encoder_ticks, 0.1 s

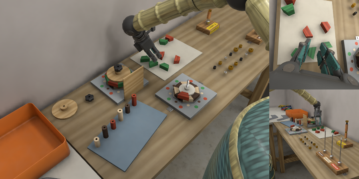R joints 115 -11 37 69 -62 -74 -46, 857 89 72, 14 -48 -87, -96 -29 0, 32. Torso joints 586. Camera -130 351 865, 69 -11 -71, -18 -98 -2
3359,1919,2470,2832,1348,1202,1522,32,586

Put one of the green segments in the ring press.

3355,1918,2465,2834,1342,1213,1523,32,586
